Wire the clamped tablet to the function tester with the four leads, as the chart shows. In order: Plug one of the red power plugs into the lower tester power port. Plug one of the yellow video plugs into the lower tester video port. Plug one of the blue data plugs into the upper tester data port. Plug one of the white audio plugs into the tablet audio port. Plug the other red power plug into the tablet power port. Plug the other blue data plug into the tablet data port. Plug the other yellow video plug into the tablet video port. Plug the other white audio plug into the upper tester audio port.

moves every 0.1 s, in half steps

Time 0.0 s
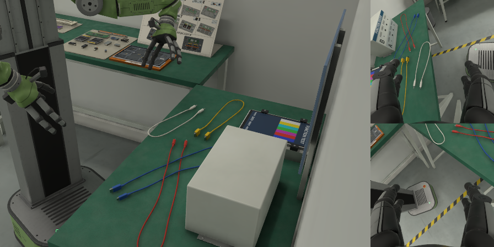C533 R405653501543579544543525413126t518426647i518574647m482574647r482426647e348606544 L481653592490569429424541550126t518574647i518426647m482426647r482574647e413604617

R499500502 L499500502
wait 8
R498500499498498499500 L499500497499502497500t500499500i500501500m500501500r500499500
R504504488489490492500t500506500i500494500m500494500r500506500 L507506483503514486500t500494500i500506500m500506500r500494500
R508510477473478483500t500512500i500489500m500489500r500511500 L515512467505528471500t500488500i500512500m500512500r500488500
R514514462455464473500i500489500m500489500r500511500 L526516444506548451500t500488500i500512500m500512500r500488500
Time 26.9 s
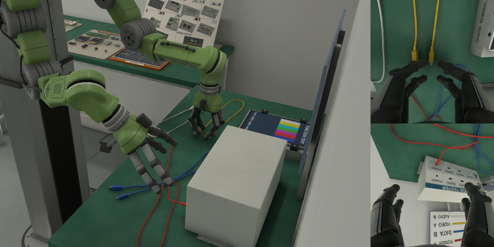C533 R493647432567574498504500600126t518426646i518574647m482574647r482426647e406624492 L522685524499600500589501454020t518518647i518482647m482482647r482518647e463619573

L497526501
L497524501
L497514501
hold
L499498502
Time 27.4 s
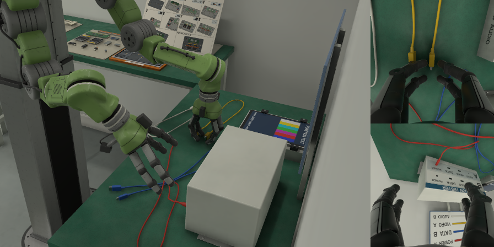C533 R493647432567574498504500600126t518426646i518574647m482574647r482426647e406624492 L522690524499600500589501455020t518518647i518482647m482482647r482518647e463620573

Lt500497500i500503500m500503500r500497500
Lt500495500i500505500m500505500r500495500
Lt500495500i500505500
Lt500495500i500505500m500505500r500495500
Lt500495500i500506500m500505500r500495500
Lt500495500m500505500r500495500
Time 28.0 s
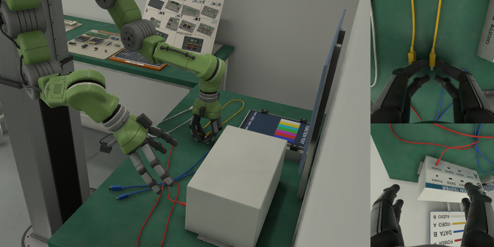C533 R493647432567574498504500600126t518426646i518574647m482574647r482426647e406624492 L522690524499600500589501455009t518512647i518487647m482488647r482512647e463620573

Lt500500499i500501500m500505500r500495500
Lm500505500r500495500
Lt500501499i500501499m500505500r500495500
Lt500487495i500518492m500513493r500487493
Lt500477489i500531483m500526483r500474483
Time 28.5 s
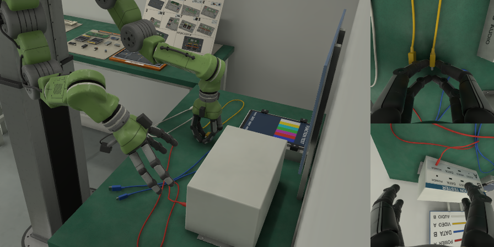C533 R493647432567574498504500600126t518426646i518574647m482574647r482426647e406624492 L522690524499600500589501455007t518511646i518488647m482494647r482506647e463620573

Lt500471484i500540474m500535474r500465474
hold
Lm500533476r500467476
Li500540474
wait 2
Rt500507500i500495500m500495500r500506500 L499488502
Rt500512500i500489500m500489500r500511500 L499478502
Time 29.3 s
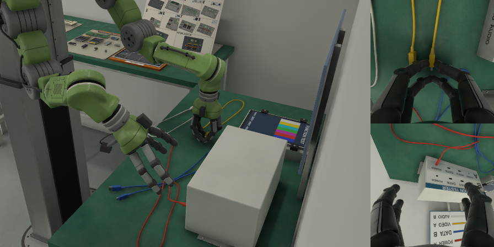C533 R493647432567574498504500600126t518428646i518573647m482573647r482427647e406624492 L522689524499600500589501455004t518509646i518489647m482495645r482505645e463620573

Rt500512500i500488500m500489500r500512500 L499466502
Rt500509500i500489499m500489499r500511499 L497456501500496500500
Rt500506500i500489499m500489499r500511499 L496446498501480503500
Rt500505500i500489500m500489500r500511500 L494446494502460508500
Rt500505500i500488500m500488500r500512500 L492458489502444513500
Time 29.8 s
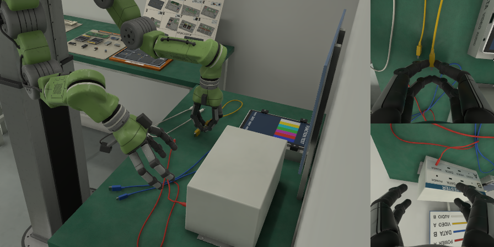C533 R493647432567574498504500600095t518443647i518554646m482554646r482446646e406624492 L522677523497600500595503469004t518509646i518489647m482495645r482505645e464617572

R499498502t500506500i500487500m500487500r500513500 L492472489503436515500
Rt500507500i500488500m500488500r500512500 L492476489500432516500
Rt500508500i500488500m500488500r500512500 L492476489498432517500
Rt500509500i500488500m500488500r500512500 L489478492496432516500
R500498509502500501500t500509500i500488500m500488500r500512500 L490478490494432515500
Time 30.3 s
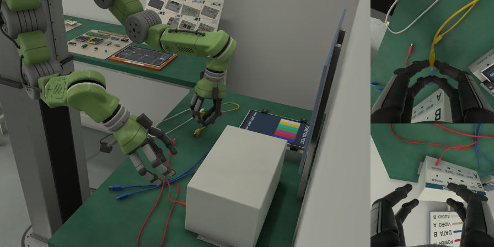C533 R493647432567574498504500600067t518454647i518537647m482537647r482464646e406624492 L519670519484599494593517531004t518509646i518489647m482495645r482505645e468611571

R503502533511500506500t500509500i500488500m500488500r500512500 L491480491491434516500
R505508562520500509500t500511500i500494500m500490500r500505500 L492482489488434518500
R511512590530500512500t500512500i500495500m500495500r500505500 L493486487482436520500
R513516611539498516500t500512500i500496500m500497500r500503500e504502509 L497486485477438522500e495500513
R514518621542496518500t500502499i500496499m500496499r500504499 L498490483471442521500
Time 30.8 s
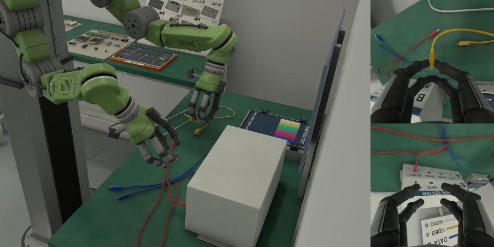C533 R495650448561578511505482598042t518468647i518526647m482525647r482474646e406623495 L517666515478594472559535573004t518509646i518489647m482495645r482505645e466609576

R516518622543494517500t500510497i500482495m500482495r500518495 L499492481465444518500
R513520623543492517500t500504500i500499500m500499500r500501500 L499492481463446514500
R513520623544492515500t500508499i500491498m500492498r500508498 L497494480463450510500
R513520619544490515500t500500502i500508503m500509503r500492503 L497496485469460506500
R513518611541490513500 L498498492478472504500
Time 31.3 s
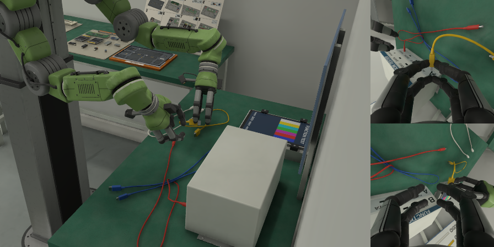C533 R499656485545575549506443582022t518478646i518517645m482517645r482483645e407623497 L518663508491574434510567574004t518509646i518489647m482495645r482505645e455615585

R510514587532492508500i500507502m500507502 L498498495487486500500
R507510563524494506500
R504504534514496503500r500499500
L497500501500500500500
hold
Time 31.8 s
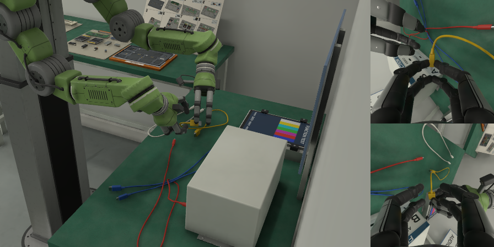C533 R501658500539567564506429571031t518476647i518523647m482523647r482477647e409623497 L518663507495570429505571570004t518509646i518489647m482495645r482505645e452616586

hold
hold
R497500501
hold
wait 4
L496500500
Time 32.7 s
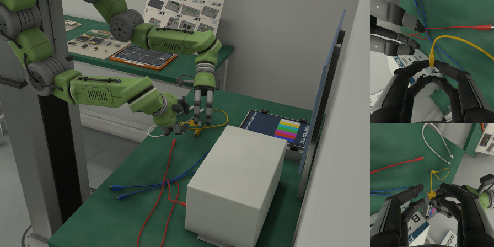C533 R500658500539566564505429570031t518476647i518523647m482523647r482477647e409623497 L518663507495571429505571570004t518509646i518489647m482495645r482505645e452616586

hold
hold
hold
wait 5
R501510510499500493500 Lt500471481i500544467m500537471r500463471
R507522517499498488500 Lt500468479i500547463m500540467r500460467
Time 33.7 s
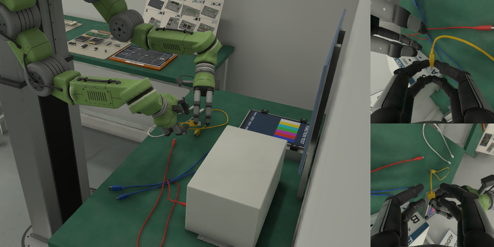C533 R501660502541565564503429571031t518476647i518523647m482523647r482477647e408623498 L517663507495571429505571570004t518509646i518489647m482495645r482505645e452616586

R507524520499498490500 Lt500467478i500548462m500541466r500459466
R507522520499500493500
R507518520
R509516516
R506508510
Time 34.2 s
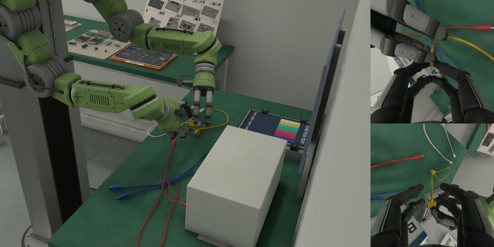C533 R504665506543564564499429571031t518476647i518523647m482523647r482477647e407625499 L517663507495571429505571570003t518508646i518489647m482496645r482505645e452616586

R500502504
hold
Rt500504500i500497500m500496500r500503500
Rt500506500i500494500m500494500r500506500
Rt500506500
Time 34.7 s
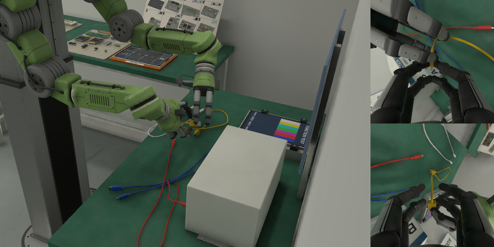C533 R504665506543564564499429571024t518481647i518520647m482520647r482480647e407625499 L517663507495571429505571570003t518508646i518489647m482496645r482505645e452616586

Rt500506500i500494500m500494500r500506500
Rt500506500i500494500m500494500r500506500
Rt500506500i500494500m500494500r500501500
Rt500506500i500494500m500499500
Rt500506500i500494500m500499499r500500499
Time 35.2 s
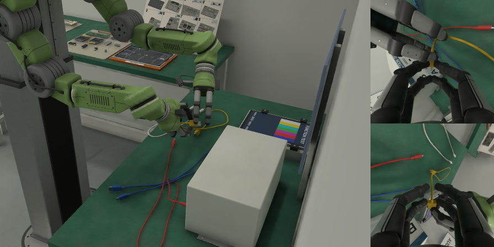C533 R504665506543564564499429571006t518489647i518512647m482516648r482481648e407625499 L517663507495571429505571570003t518508646i518489647m482496645r482505645e452616586

Rt500506500i500494500
Rt500506499i500494499
Rt500506499i500493499
Rt500507499i500493499
Rt500509496i500488495m500489496r500511496
Rt500523487i500468481m500470485r500531485
Rt500534476i500454464m500455470r500545471
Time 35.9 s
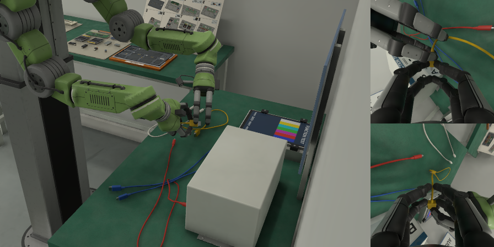C533 R504665506543564564499429571001t518493648i518509648m482515647r482483646e407625499 L517663507495570429505571570003t518508646i518489647m482496645r482505645e452616586

Rt500537472i500451458m500453464r500548465
Rt500534474i500454461r500547466 Lt500475485i500539473m500533476r500467476
Ri500455462m500454465 Lt500491496i500515494m500513494r500487494
Lt500501500i500500501m500500501r500500501
Lt500501500i500499500m500499500r500501500
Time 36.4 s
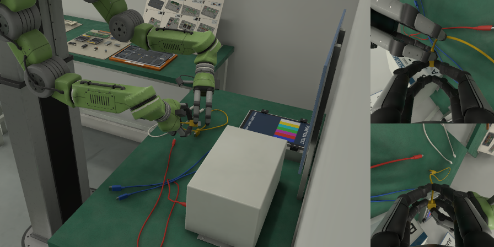C533 R504665506543564564500429571000t518495647i518505646m482513646r482484646e407625499 L517663507495570429505571570005t518509646i518488647m482495645r482505645e452616586

Lt500502499i500499499m500499499r500501499
Lt500502500i500499499m500499499r500501499
Lt500505500i500496499m500493500r500507500
Lt500507501i500494500m500491501r500509501
Lt500505500i500495499m500491501r500509501
Li500498500
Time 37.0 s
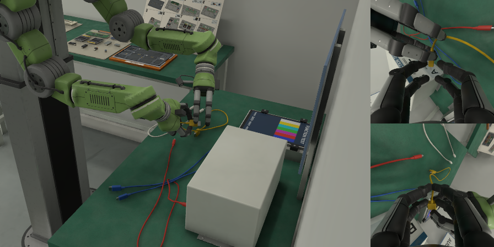C533 R504665506543564564500429571000t518495647i518505646m482513646r482484646e407625499 L517663507495571429505571570018t518516646i518482647m482487646r482513646e452616586

Lt500501500
Li500501500m500498500
Lr500501500
hold
hold
hold
hold
R498498499
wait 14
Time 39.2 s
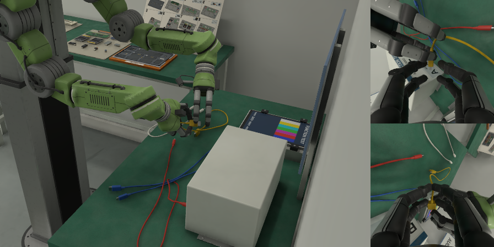C533 R504665506543564564500429571000t518495647i518505646m482513646r482484646e407625499 L517663507495571429505571570021t518518646i518482647m482482646r482518646e452616586

L500478521
L505458546503500499500
L519452570512504491500
R496500498496502500500 L536458585519508481500
R495508484484506500500 L550468593527512471500
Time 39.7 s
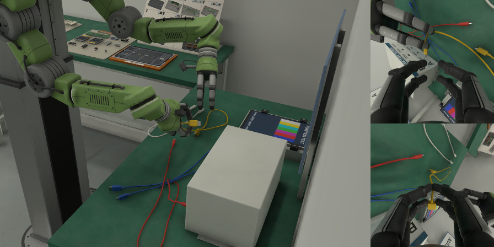C533 R504665506543564563500430572000t518495647i518505646m482513646r482484646e407625499 L522654521499576435512565575021t518518646i518482646m482482646r482518646e451614589

R493518467471514503500 L558478595532514463500
R489526449458522507500 L560484594530518457500
R486532433447526510500 L560484596527520453500
R485538426442530514500 L560484596525522450500
R487540423442532519500 L560486596521524448500
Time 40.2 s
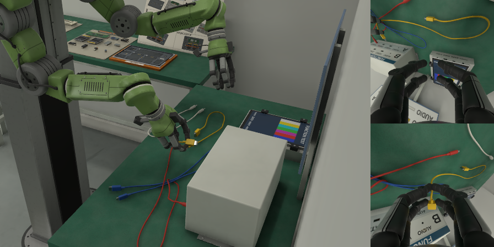C533 R501674490546586523521465591000t518495647i518505646m482513646r482484646e400625502 L539650547523585453546533582021t518518646i518482646m482482646r482518646e451614591

R492538423448528520500 L559486593515528447500
R499536431456524517500 L554488589511528449500
R511530449471516512500 L543492571508522459500
R524522465485510508500 L531494551505516471500
R529516475 L515496526502508483500
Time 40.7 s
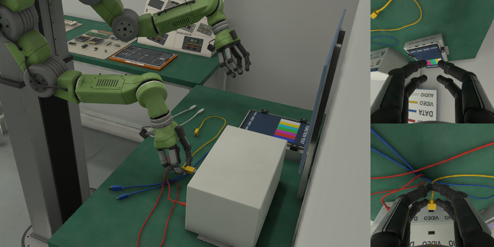C533 R503683472534593486540499592000t518495647i518505646m482513646r482484646e407626501 L553647568545576452571502570021t518518646i518482646m482482646r482518646e450618594

R530512482 L501498510501502494500
R516506491
R504500497
hold
hold
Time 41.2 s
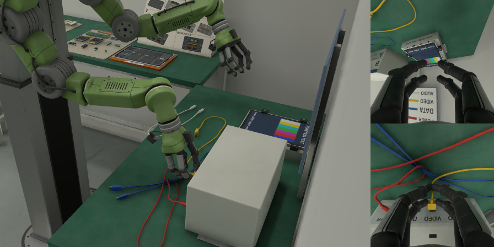C533 R507685470534593485541500591000t518495647i518505646m482513646r482484646e412625499 L554647569546575452572500570021t518518646i518482646m482482646r482518646e450618594

hold
hold
hold
hold
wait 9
R506496497
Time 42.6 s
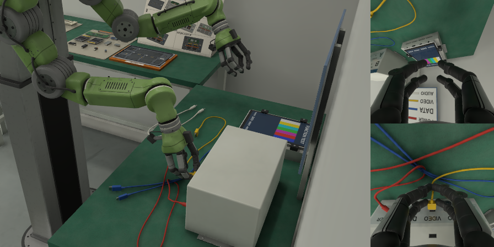C533 R507685470534593485541500591000t518495647i518505646m482513646r482484646e412625499 L554647569546575452572500570021t518518646i518482646m482482646r482518646e450618594

R515496494500498500500
R513500493
R507502495
R506502497
R506502497
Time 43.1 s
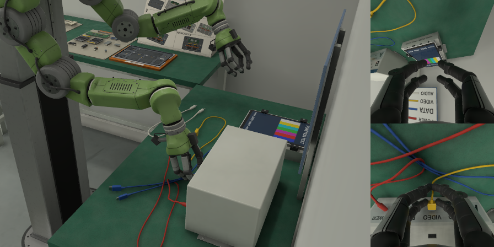C533 R510686469533593485540500592000t518495647i518505646m482513646r482484646e415625498 L554647569546575452572500570021t518518646i518482646m482482646r482518646e450618594

R509500496
R513496493
R515494492
R515494492
R515494492
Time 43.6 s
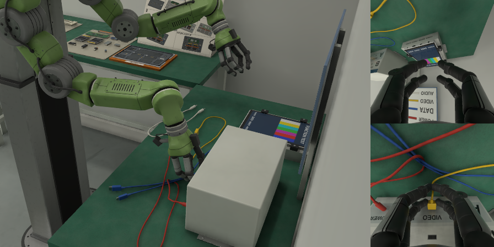C533 R512686468533593486540500592000t518495647i518505646m482513646r482484646e417625498 L553647569546575452572500570021t518518646i518482646m482482646r482518646e450618594

R516494491
R519492490
R515494492
R515494492
hold
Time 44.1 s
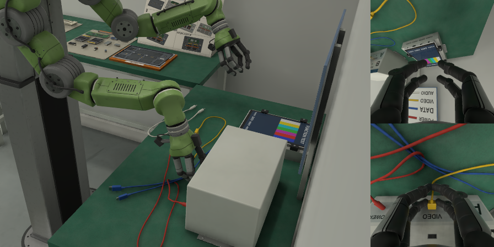C533 R513686468533593486539500592000t518495647i518505646m482513646r482484646e418624497 L553647569547574452572500570021t518518646i518482646m482482646r482518646e450618594

hold
R506494497
R498494499
R495496502
R494496503
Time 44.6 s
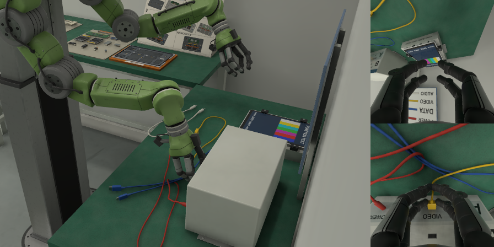C533 R512686468533593486540500592000t518495647i518505646m482513646r482484646e417625498 L554647569546575452572500570021t518518646i518482646m482482646r482518646e450618594

hold
hold
R495496502
L497498501
hold
hold
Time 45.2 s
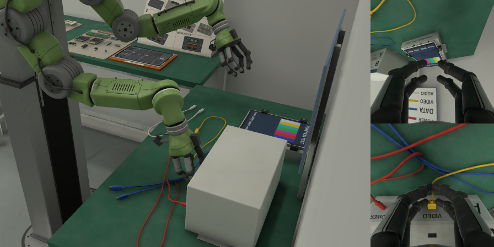C533 R512686468534593486540500592000t518495647i518505646m482513646r482484646e417625498 L554647569546575452572500570021t518518646i518482646m482482646r482518646e450618594

hold
R497496501t500538470i500453457m500450460r500550461
R498498499
Rt500528480i500463472m500460473r500541474
Rt500505494i500489492m500483492r500518492
Rt500488499i500511500m500503500r500499500
Rt500487500i500516502m500506501r500497501
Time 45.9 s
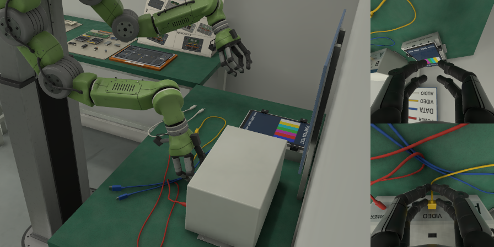C533 R512686468533593485540500592000t518491646i518505644m482515646r482484646e417625498 L554647569546575452572500570021t518518646i518482646m482482646r482518646e450618594

R500498500t500487501i500518503m500506500r500497501
Rt500494501i500515502m500505500r500497500
Rt500499500i500507501m500502500r500499500
R496498500i500499500m500499500
R490498501
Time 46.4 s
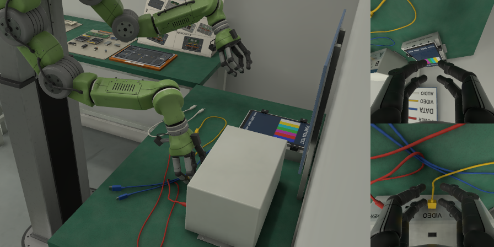C533 R512685468534593485540500592027t518480647i518523647m482520647r482480647e417625498 L554647569546575452572500570021t518518646i518482646m482482646r482518646e450618594

R485498506i500496500
R483498507
R484498505
R489498503
hold
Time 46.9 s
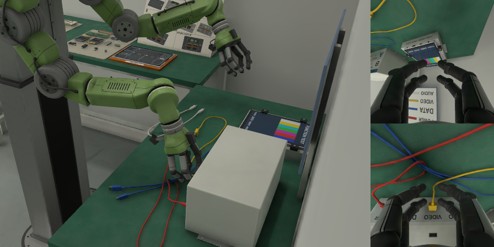C533 R509685469534593485540500592023t518481646i518519647m482519646r482481647e413625499 L554647569546575452572500570021t518518646i518482646m482482646r482518646e450618594

hold
Rt500503500i500497500m500498500r500503500
Rt500505500i500495500m500495500r500505500
Ri500495500r500505500
Rt500505500i500494500m500495500r500505500
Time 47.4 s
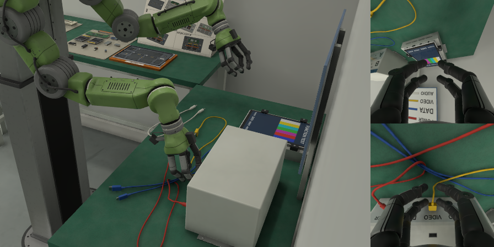C533 R509685469534593485540500592014t518485646i518515647m482515646r482485647e413625499 L554647569546575452572500570021t518518646i518482646m482482646r482518646e450618594

Rt500505500i500494500m500495500r500505500
Rt500505500i500494500m500495500r500505500
Rt500505500i500494500m500495500r500505500
Rt500505500i500494500m500495500r500505500
Rt500505500i500494500m500495500r500505500
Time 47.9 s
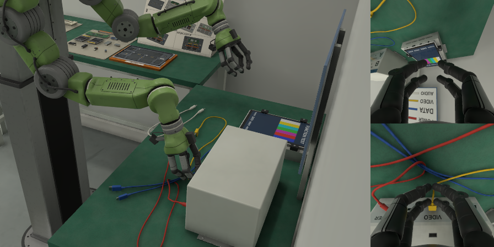C533 R509685469534593485540500592000t518493647i518507647m482509647r482490647e413625499 L554647569546575452572500570021t518518646i518482646m482482646r482518646e450618594

Rt500505500i500494500m500499500r500501500
Rt500505500i500493499m500500499
Rt500506499m500500499
Rt500507497i500489495m500490496r500510496
Rt500519489i500471483m500472486r500528485
Rt500531478i500455464m500457469r500543468
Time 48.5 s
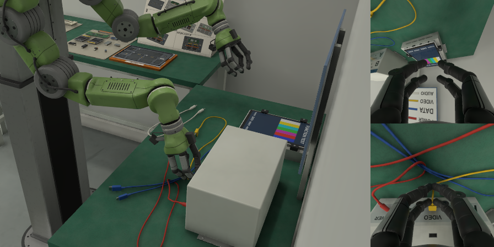C533 R509685469534593485540500592000t518495647i518506648m482508647r482492647e413625499 L554647569546575452572500570021t518518646i518482646m482482646r482518646e450618594

Rt500538468i500448447m500449453r500551452
Rt500537469
Rt501536470i500448448m500451454
Rt501535472i500448449m500454457r500546457
Ri500447448r500546457
Rt500535472m500454457
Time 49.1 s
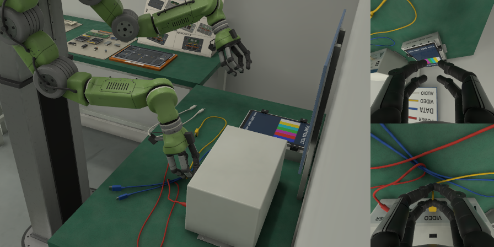C533 R508685469533593485540500592000t519498645i518506648m482504645r482496645e413625499 L553647569546575452572500570021t518518646i518482646m482482646r482518646e450618594

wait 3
Rr500547456
hold
Rm500453456
hold
hold
R509498496
R515498492
R518496492
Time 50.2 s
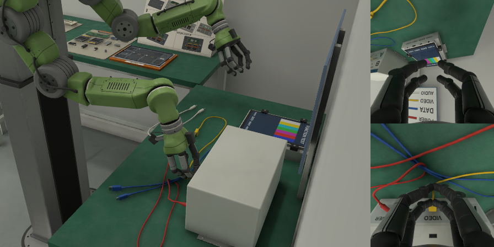C533 R508685469533593485540500592000t518498645i518506648m482504645r482496645e414625499 L553647569547574452572500570021t518518646i518482646m482482646r482518646e450618594

R522496489
R525498488
R528496486
hold
hold
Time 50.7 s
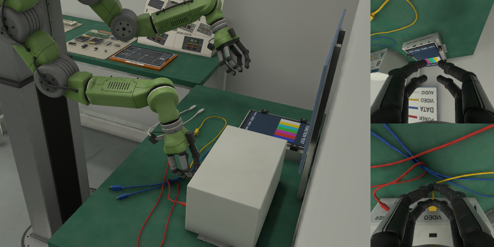C533 R509685469533593485539501592000t518498645i518506648m482504645r482496645e415625498 L552646570547574452572500570021t518518646i518482646m482482646r482518646e450618594

hold
R527498487
hold
hold
hold
hold
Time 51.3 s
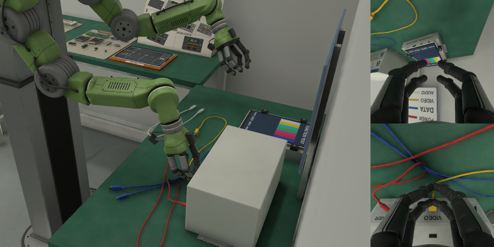C533 R509685469533593486539501592000t518498645i518506648m482504645r482496645e415625498 L553647570547574452572500570021t518518646i518482646m482482646r482518646e450618594

R515496494
R500496500
R495500502m500453455r500547455
R494502503
hold
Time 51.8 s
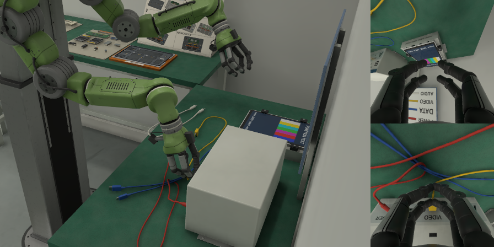C533 R508685469534593485540500592000t518498645i518506648m482504646r482495646e412625499 L554647569546575452572500570021t518518646i518482646m482482646r482518646e450618594

R495498502
hold
hold
hold
hold
hold
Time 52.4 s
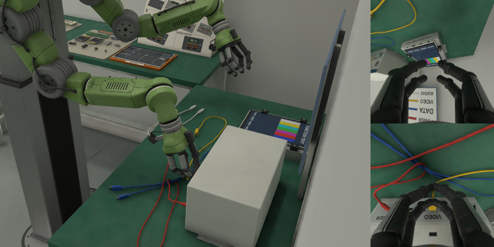C533 R508685469534593485540500592000t518498645i518506648m482505646r482495646e412625499 L554647569546575452572500570021t518518646i518482646m482482646r482518646e450618594

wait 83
Rr500548454
hold
hold
hold
hold
hold
hold
hold
hold
hold
hold
hold
hold
hold
hold
hold
hold
hold
hold
hold
hold
hold
hold
hold
hold
hold
hold
hold
hold
hold
hold
hold
hold
hold
hold
hold
hold
hold
hold
hold
hold
hold
hold
hold
hold
R497502501
R500502500t500529478i500453459m500459465r500542464
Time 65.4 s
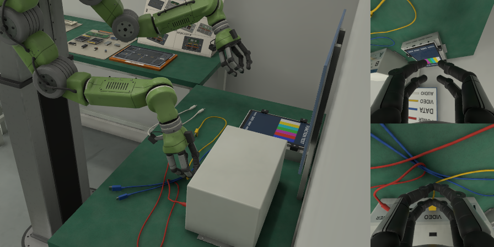C533 R508685469534593485540500592000t518498645i518506648m482505646r482495646e412625499 L554647569546575452572500570021t518518646i518482646m482482646r482518646e450618594

Rt500508492i500477483m500481487r500519486
Rt500487500i500507497m500509499r500492499
Rt500483501i500516499m500517501r500484501
R498498499m500520502r500481502
Rt500491502m500515502r500485502
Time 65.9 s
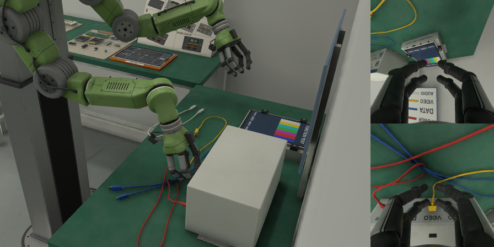C533 R508685469534593485540500592018t518482646i518516646m482517646r482484646e413625499 L554647569546575452572500570021t518518646i518482646m482482646r482518646e450618594

Rm500505501r500495501
R497494501m500499500 L495498497500502500500
R492472502m500498500 L479500480504508502500
R488442505r500501500 L461502458506518506500
R480414507 L443502437508526507500e488502493
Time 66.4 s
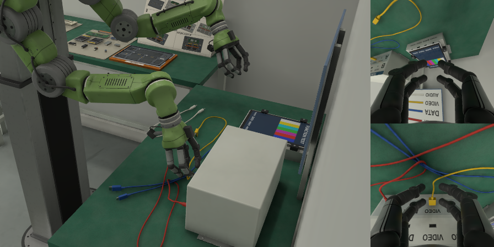C533 R507679470534593485540500592026t518479647i518521647m482521647r482478647e411624499 L549648564542577451576500565021t518518646i518482646m482482646r482518646e448618594

R474398502500498500500t500503500i500497500m500497500r500504500 L429502421511532508500e488504493
R467410469499494497500t500504498i500494498m500495498r500506498 L421506414513536509500
R460432431497492494500t500513495i500482493m500482494r500519493 L421506412513538509500
R457458404496490491500t500503499i500496499m500497499r500504499 L420506409514538508500
R455476389497486489500t500508498i500488496m500488496r500512496 L420504409515538506500
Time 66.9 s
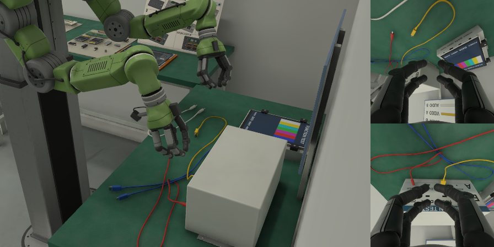C533 R498658457539591486534500594005t518488644i518509643m482510643r482491643e407621499 L528649541520585452593499537021t518518646i518482646m482482646r482518646e445618591

R454484387495486488500t500494503i500509504m500508504r500491504 L420504409515538506500
R454484387495488488500m500507503 L420506409515538506500
R456484388495488488500 L421506412516536504500
R454484387495486488500 L419506411517536502500
R454484387496486486500 L420504409515538501500
